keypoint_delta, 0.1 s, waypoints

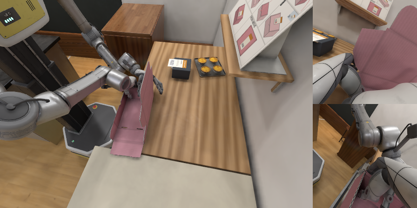R -164 634 541, 7 100 -1, 10 1 99, 26, tips 14 22 135, 25 64 136, 6 64 136, -11 67 131. L -54 595 504, 11 49 -87, -99 3 -10, 104, tips 9 7 133, 25 -114 134, 6 -113 135, -12 -114 131. Base. Camera 1478, -2 81 58, 100 3 0

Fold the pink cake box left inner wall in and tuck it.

R500501502502499512499500480t501511498i499495498m500500499r500495500 L500501500505500500496499499t500499501i501495497m500500500r500500500 B500500500
